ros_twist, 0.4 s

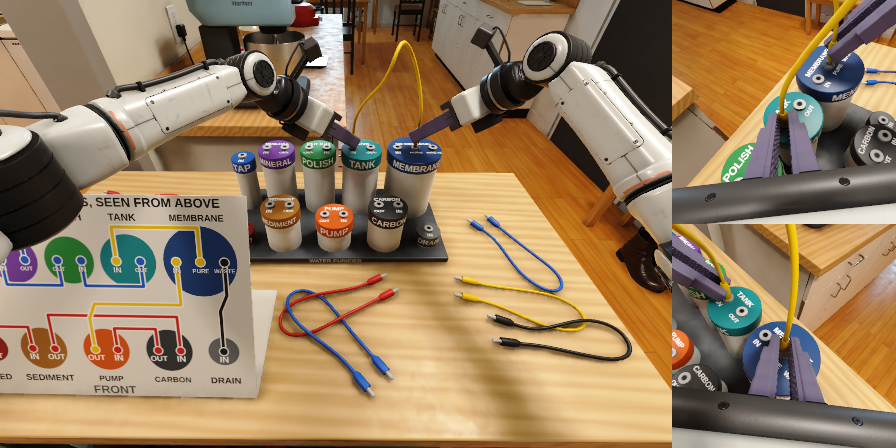R 746 -171 207, 56 46 -69, 64 -77 1, 13. L 746 -28 195, 50 -59 -63, -77 -64 0, 12. Base. Head 0 43. Camera 150 1 509, 73 0 -68, 0 -100 0

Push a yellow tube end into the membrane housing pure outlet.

right_twist: {linear: {x: 0.001, y: 0.000, z: -0.062}, angular: {x: 0.00, y: 0.00, z: 0.00}}
right_gripper: {position: 0.001}
left_twist: {linear: {x: 0.001, y: -0.001, z: 0.026}, angular: {x: 0.00, y: 0.00, z: 0.00}}
left_gripper: {position: 0.000}
cmd_vel: {linear: {x: 0.000, y: 0.000}, angular: {z: 0.000}}
head: {pan: 0.00, tilt: 0.00}
